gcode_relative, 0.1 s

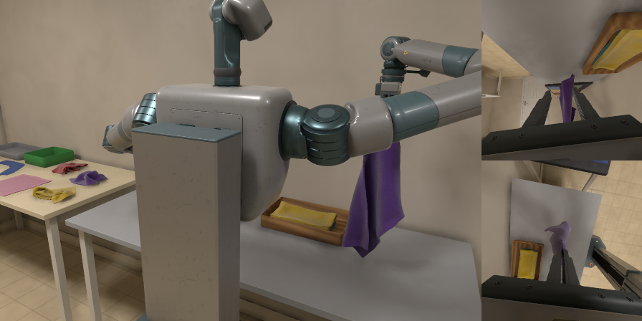R 497 -321 1304, 0 0 -100, -100 0 0, 4. L 488 145 1017, 0 -89 -46, 100 3 -7, 55. Base. Camera -666 -417 1532, 85 45 -28, 47 -88 1

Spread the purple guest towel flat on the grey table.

T1 G91 G1 X-4.5 Y16.5 Z4.0 A0.0 B0.0 C0.0 S3.5
T2 G91 G1 X-2.5 Y-3.3 Z-1.5 A-1.4 B-0.5 C-0.1 S54.8
